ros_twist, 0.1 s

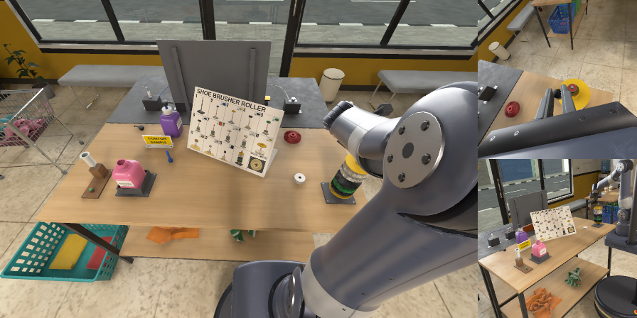R 479 -208 298, 41 -63 -66, -84 -54 -1, 17. Base. Head 2 50. Camera 18 156 733, 65 3 -76, 4 -100 0

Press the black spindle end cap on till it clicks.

twist: {linear: {x: -0.107, y: 0.027, z: 0.023}, angular: {x: 0.00, y: 0.00, z: 0.00}}
gripper: {position: 0.009}
cmd_vel: {linear: {x: 0.000, y: 0.000}, angular: {z: 0.00}}
head: {pan: 0.00, tilt: 0.00}
